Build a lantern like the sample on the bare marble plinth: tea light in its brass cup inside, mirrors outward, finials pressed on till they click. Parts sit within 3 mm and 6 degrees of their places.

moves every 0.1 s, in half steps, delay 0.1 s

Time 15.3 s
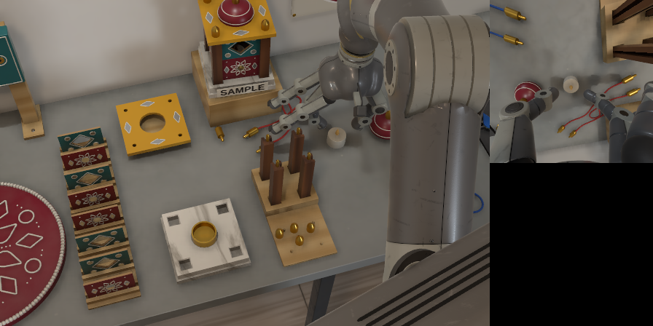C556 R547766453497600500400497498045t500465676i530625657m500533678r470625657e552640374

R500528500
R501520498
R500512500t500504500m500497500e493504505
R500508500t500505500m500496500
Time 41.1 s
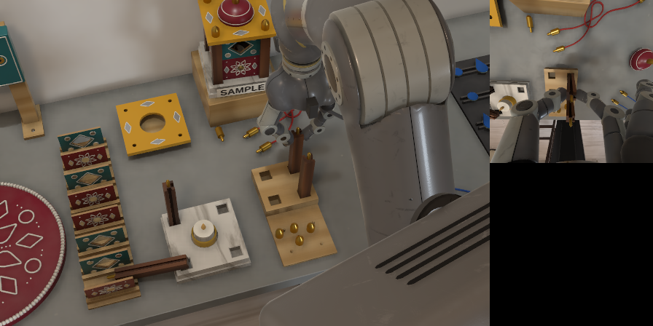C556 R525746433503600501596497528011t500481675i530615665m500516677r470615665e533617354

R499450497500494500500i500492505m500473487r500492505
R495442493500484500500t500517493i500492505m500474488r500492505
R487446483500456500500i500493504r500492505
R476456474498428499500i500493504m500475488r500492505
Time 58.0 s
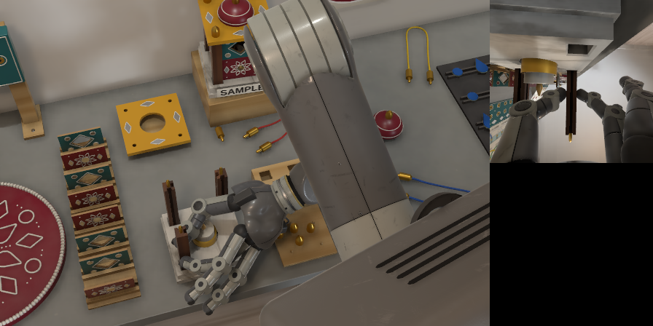C556 R478762383415543470532498405018t500478675i530595676m500519678r470594676e515640378

Ri500517491m500506500r500516491
Ri500517490r500517491
R502498501i500515490r500516490
R504486500i500513490r500513491
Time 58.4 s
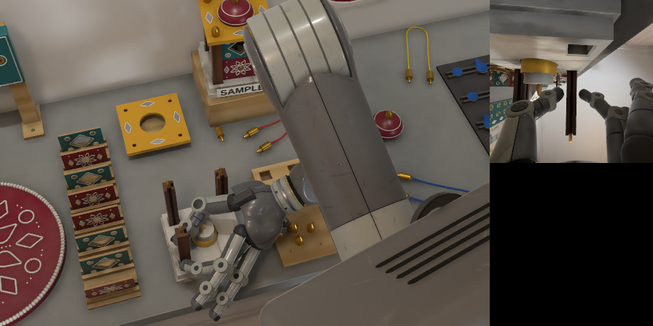C556 R479762383415543470532498405028t500473675i530613666m500525678r470613666e515640378

R506468501i500511491r500511491
R511446502502500492500t500499500
R518426501505500484500r500505496
R531418502509490477500
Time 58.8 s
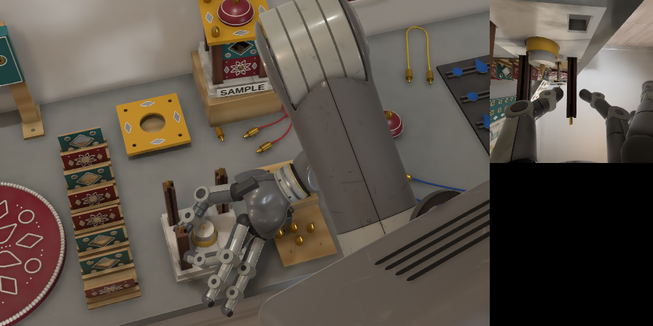C556 R481751384417548471531497405029t500473675i530624658m500525678r470624658e520628366

R543420506510480471500i500501499
R550432513515466467500
R556446516519446467500
R560458523522432466500
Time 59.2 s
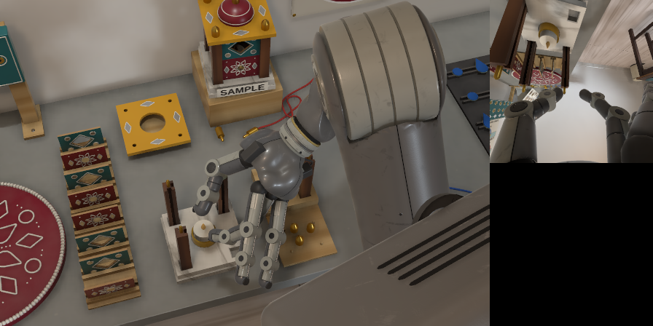C556 R495735386445572458560498420030t500472675i530624657m500525678r470625657e531615347

R558468531525420468500
R555474536529408473500t500502500m500497500
R550482538532402481500t500503499i500499501m500494498r500499501
R545490538530400487500t500501500i500501500m500498500r500499500
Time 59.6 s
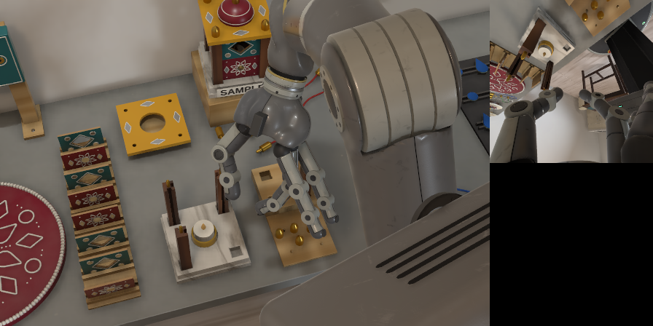C556 R506731392485587453594498467026t500473675i530624657m500523677r470625657e531614344

R543494541529400494500t500504499i500499501m500493498r500499501
R541498542529400498500t500511497i500494505m500484495r500497503
R540500544528398504500t500500501i500499500m500499500r500503497
R539502545523398509500t500498502i500505496m500507503
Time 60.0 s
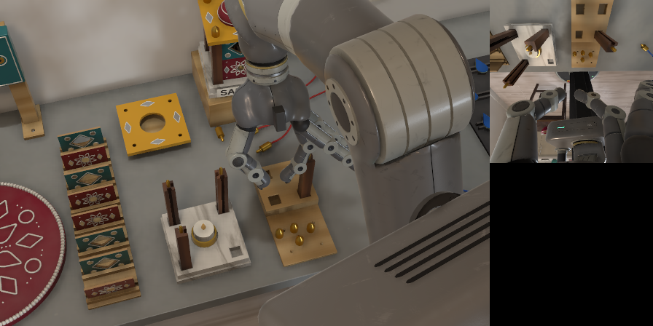C556 R517730403515596478587498550013t500478674i530618663m500514675r470622659e534612340

R536504546518398513500i500509492
R534506545514398515500t500498501
R531508539512408516500i500504496
R528510532508418514500i500502498
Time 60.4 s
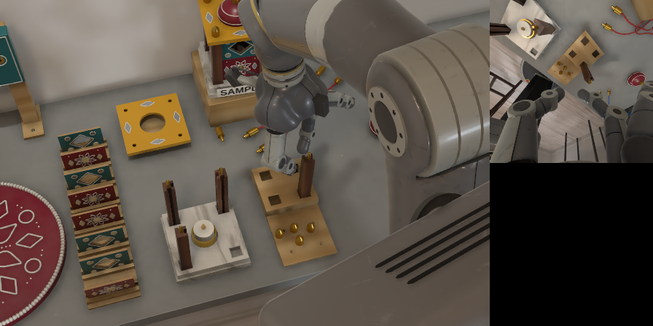C556 R523731412512599497539498592023t500476676i530624658m500522678r470625657e542610335

R524514530505422515500
R522518526504428514500i500503497
R521520524500438512500
R515516518500456507500
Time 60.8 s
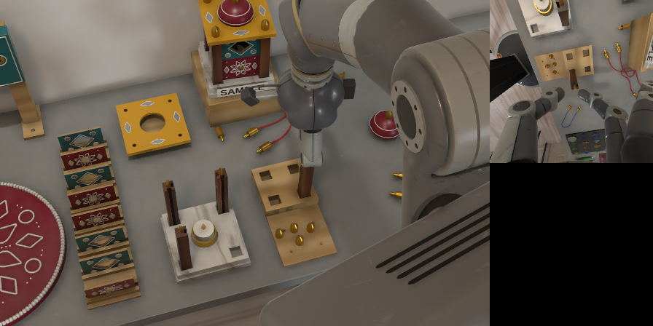C556 R528735418502600503484497599023t500475676i530623659m500522678r470625657e545610337

R507510511501474505500
R503504502501488503500
hold
hold
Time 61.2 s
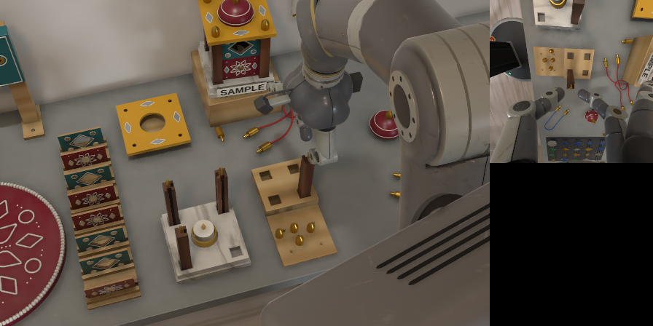C556 R529736419499600503472496596023t500475676i530623659m500522678r470625657e545610338

R500520500
R500538500
R500542500
R500536500
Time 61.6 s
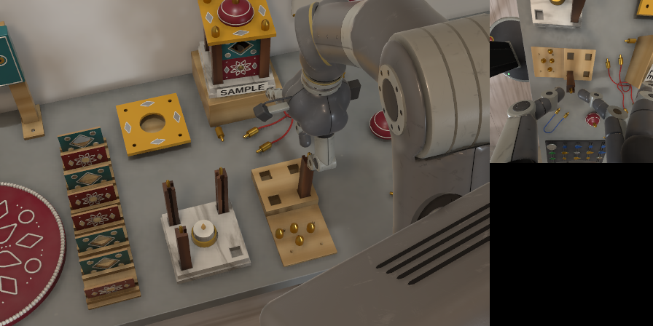C556 R529743420499600503472497596023t500475676i530623659m500522678r470625657e542611342

R501524498
R500516500t500505500i500502498m500495500
R500510500
R500506500t500505500m500494500e490502501
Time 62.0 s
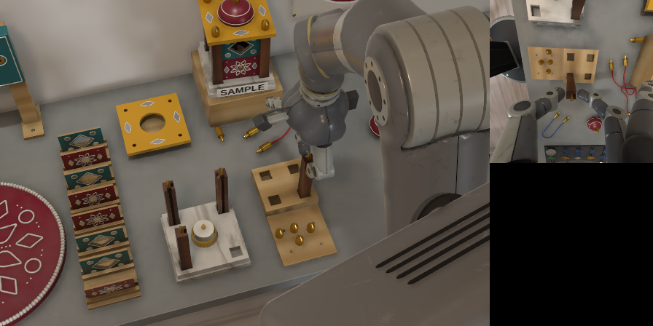C556 R529747420499600503472496596017t500478676i530622660m500519678r470625657e540612344

Rt500503499m500496498
Rt500509496i500500499m500486494r500495504
Rt500515494i500496503m500478490r500493506
Rt500515494i500493505m500477490r500492506
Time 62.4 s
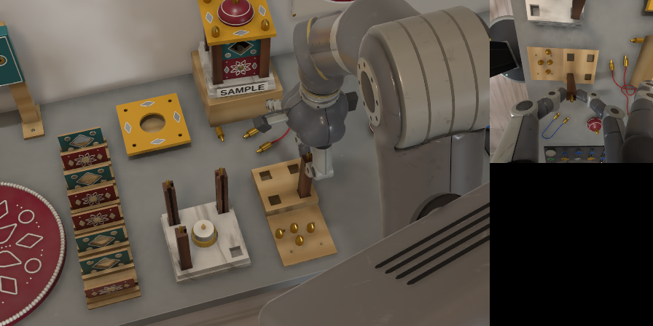C556 R529748420499600504472496596012t500481675i530618663m500517677r470621660e539613344

R500498500t500516494i500494505m500476489r500492506
R500482500i500496503r500492506
R500464500500498500500t500515494r500492505
R498450496500494500500t500514494i500498501m500477490r500492505
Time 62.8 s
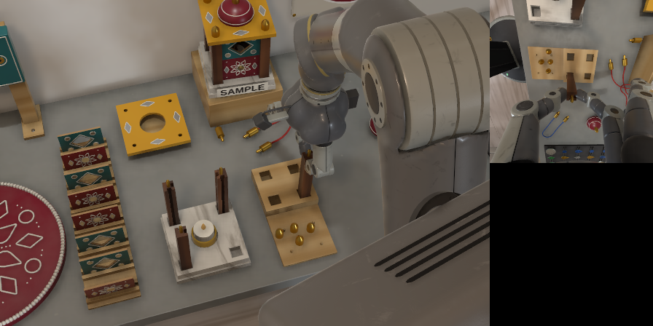C556 R529744419499600504472496596012t500481675i530610669m500516677r470611667e541612342

R492446493500484500500r500492505
R475452479498458499500i500499501m500478490r500492505
R456462461498430499500i500496502r500492505
R438472443500410500500t500513494r500491504
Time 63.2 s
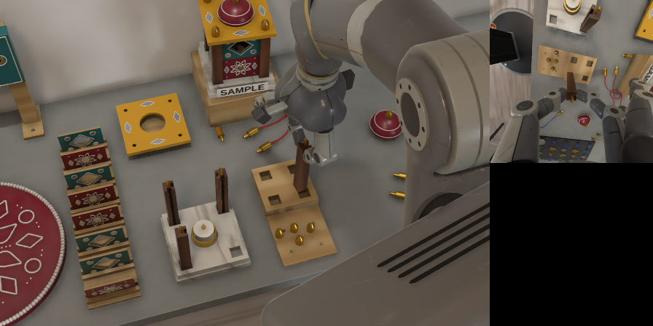C556 R523733414498600503443496582012t500481675i530607670m500516677r470601673e547609333

R426478432500400500500
R418490423498398499500i500496502r500496502
R415502419498400499500t500514494i500495503m500477490
R427522426498408499500
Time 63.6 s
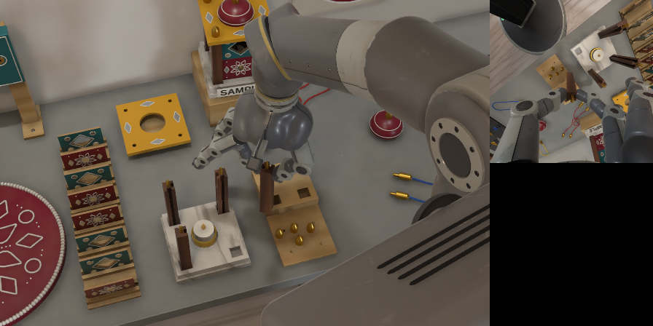C556 R506731397497600501402497517012t500481675i530602673m500516677r470595676e551608326

R446536441497424501500t500515494i500496502m500476489
R470536464497448501500i500499500
R487528486499468502500
R498516496499486502500i500499500
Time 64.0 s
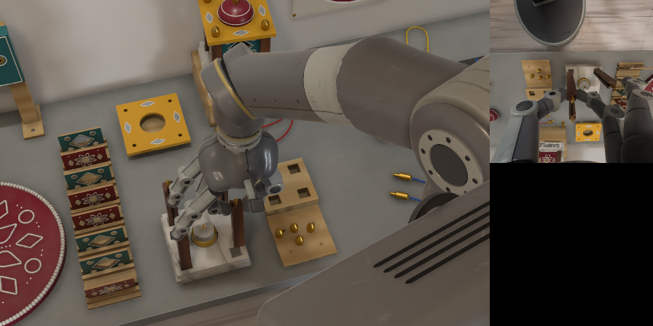C556 R498738389497600499404497474012t500481675i530599675m500516677r470595676e548608327

Ri500497501
hold
hold
R500508500499500502500
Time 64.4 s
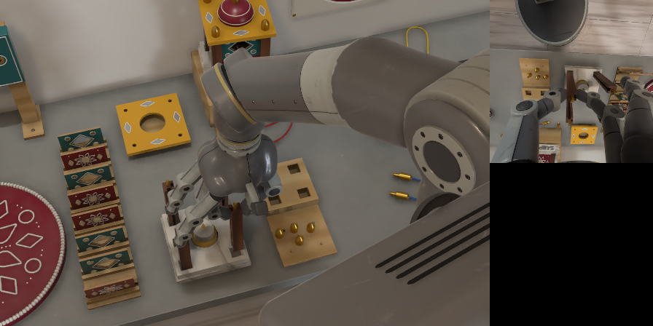C556 R498739389497600499404496472012t500481675i530596676m500516677r470595676e547608328

R503516499498500503500
R502518501
R500518500
R500518500
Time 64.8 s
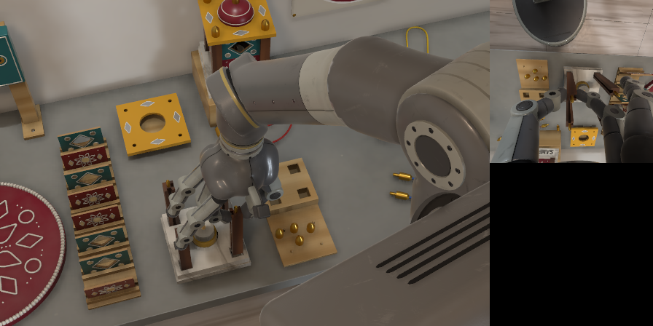C556 R498742389495600498404495472012t500481675i530596676m500516677r470595676e545609329

R501518498
R501514498
R500510500
hold
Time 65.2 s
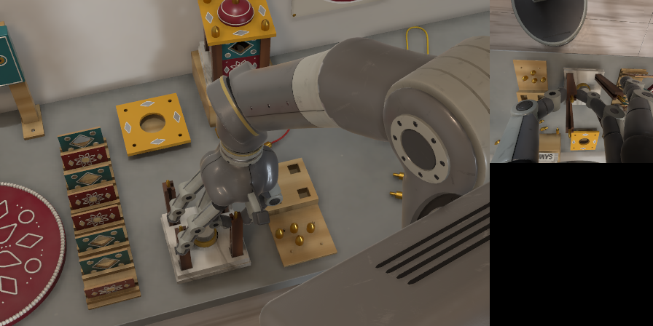C556 R498745389495600498404495473012t500481675i530596676m500516677r470595676e543609331

hold
hold
R500502500t500511496i500499500m500482493
R500504500t500504499m500494498
Rt500499500i500501500m500501500
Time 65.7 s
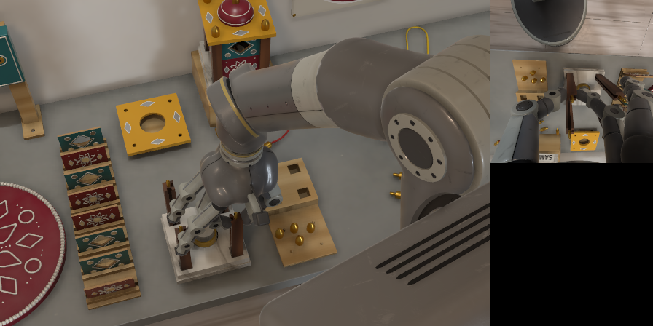C556 R498746389495600498404495473012t500481675i530595676m500517677r470595676e543609331

Rt500498500i500501500m500502500
Rt500497500m500503500
Rt500497500
hold
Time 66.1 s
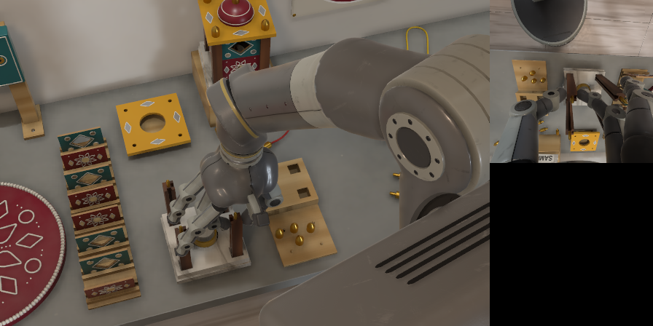C556 R498746389495600498404495473019t500478675i530596676m500520678r470595676e543609331

Ri500512494m500501500r500512494
R500496500t500498500i500517490m500501500r500517491
R500482500i500520487m500502500r500520487
R500462500i500515489r500515490
R496436500500498500500i500512491r500513490
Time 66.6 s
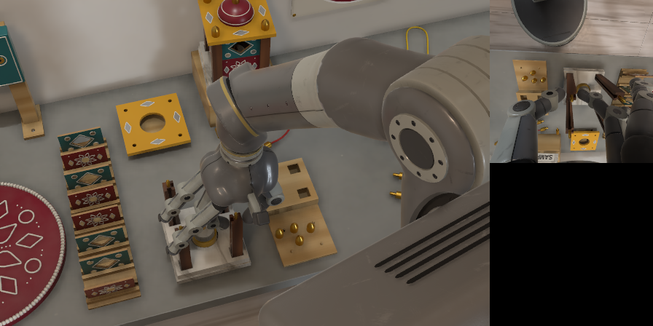C556 R498743389495600498404495472022t500476675i530614665m500522678r470613666e546609329

R487420499500494500500t500503500i500508493m500496500r500509493
R464436498500480500500t500504500i500505496
R440470496498464499500m500496500
R412508493497442501500i500500501m500496499
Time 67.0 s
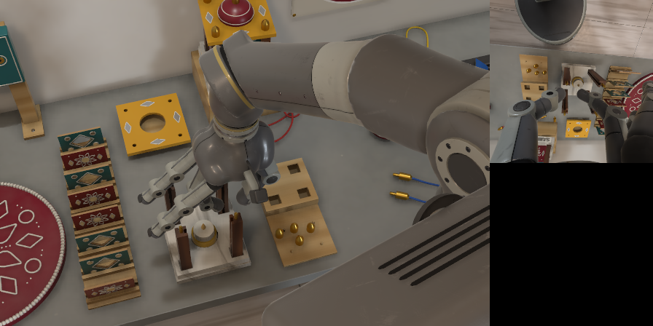C556 R493729388495600498408494462017t500478675i530625657m500519678r470624658e549608326

R390536487496422502500t500508497i500494505m500487495r500497502
R383550479496410502500t500502500i500499501m500497499r500500499
R385554471497406505500t500506498i500499501m500492497r500496503
R390558459497404505500t500497502i500505496m500507503r500503498e414534538
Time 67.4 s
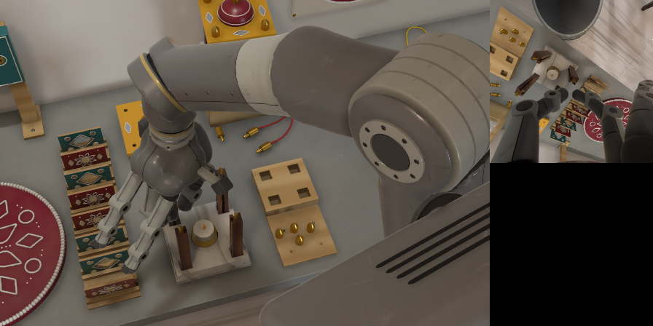C556 R469737384497600493447492416005t500483674i530620661m500511675r470622658e530613337

R400562454495406504500i500504496e414538533
R419566453496418502500i500503497
R441564459496434502500i500503497
R467550474498456503500i500504496
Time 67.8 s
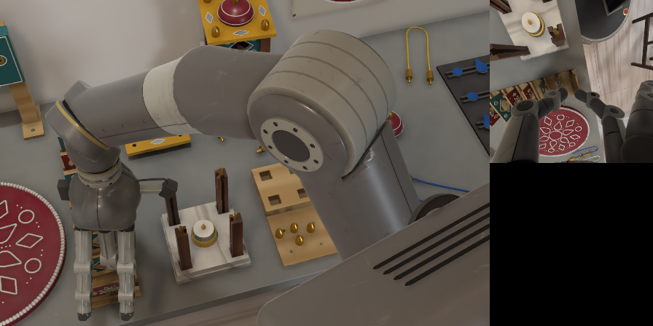C556 R448752373503599488516488402013t500481676i530621660m500517678r470625657e513621344

R486536488498474503500
R496518495499488502500
Ri500503497
hold
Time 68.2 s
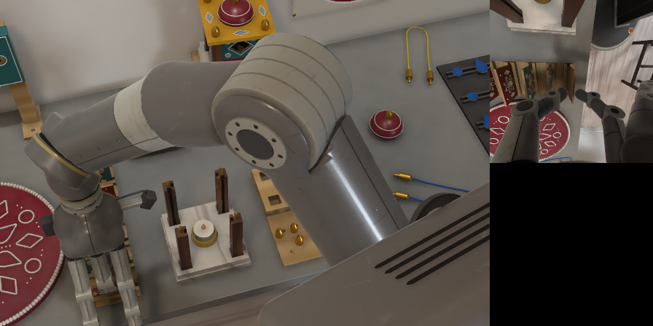C556 R446757372504599488528488405014t500480676i530622660m500517678r470625657e509624346

hold
R501504498
R500508496i500503497
R500510493
